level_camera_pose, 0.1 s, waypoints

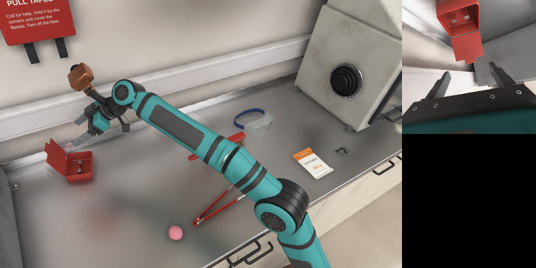R -356 677 667, -78 60 -18, 22 0 -97, 89. Camera 876, 5 70 71, 100 -7 0
R411669417422560482522500403089

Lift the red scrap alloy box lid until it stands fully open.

R418668418423561482522500403089
